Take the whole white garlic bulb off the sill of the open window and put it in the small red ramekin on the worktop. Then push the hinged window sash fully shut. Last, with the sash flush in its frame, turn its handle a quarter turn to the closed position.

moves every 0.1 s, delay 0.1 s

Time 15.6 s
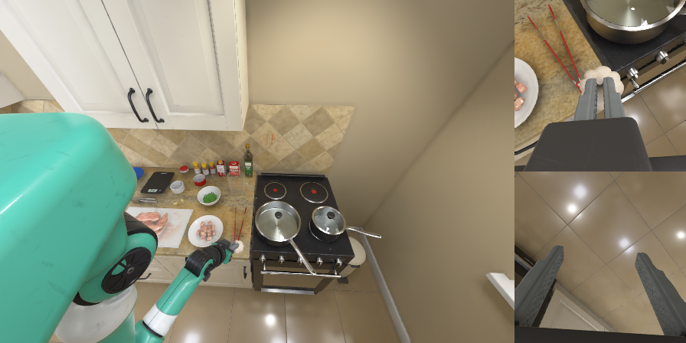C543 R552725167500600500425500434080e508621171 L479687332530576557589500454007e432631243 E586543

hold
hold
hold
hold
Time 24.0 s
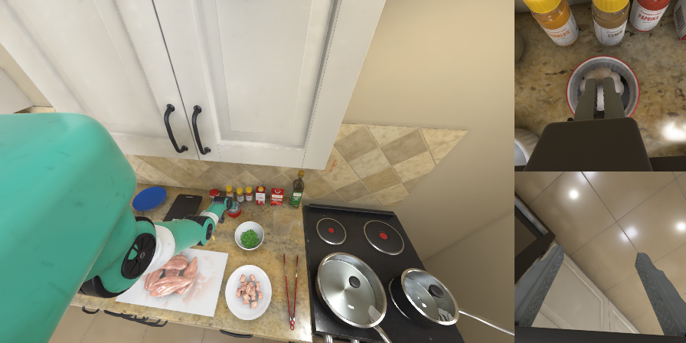C543 R552725167500600500425500434080e509621171 L465713401509583555599500485021e454628317 E586543

L500500501
hold
hold
hold
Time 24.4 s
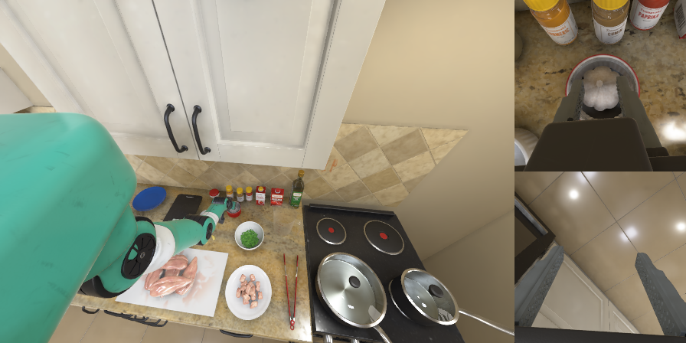C543 R552725167500600500425500434080e509621171 L465713401509583555599500485036e454627317 E586543

L500496498
L499491496
L499483492
L499476489
L501470481502502500500
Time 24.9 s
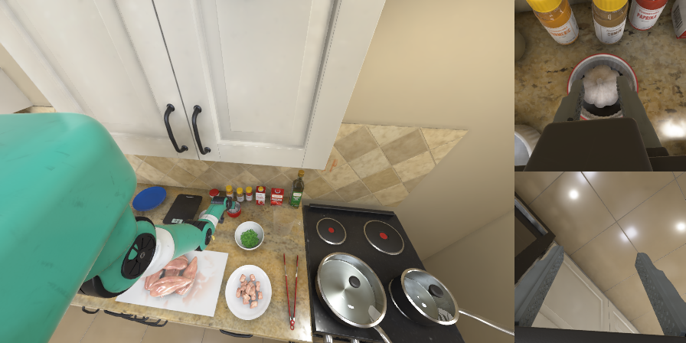C543 R552725167500600500425500434080e509621171 L465709400509583555599500485036e453632309 E586543

L504467473504503499500
L509466464508505498500
L513467458512507497500
L515469452513508497500
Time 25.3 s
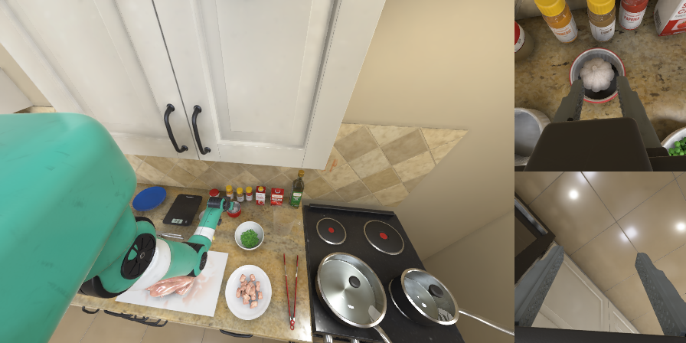C543 R552725167500600500425500434080e509621171 L467697389512579560598500481036e451639289 E586543

L516470450512509497500
L517470449510509497500
L517471448508509497500
L518472447507509497500
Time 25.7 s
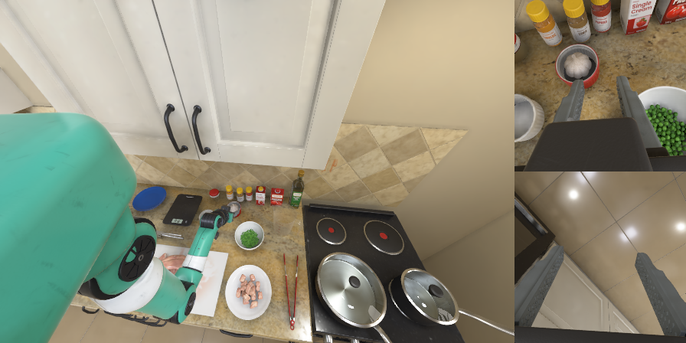C543 R552725167500600500425500434080e509621171 L473686371521569569595500470036e448640266 E586543

L518472447505510497500
L518472447503511498500
L517472447502511499500
L516475451502510499500
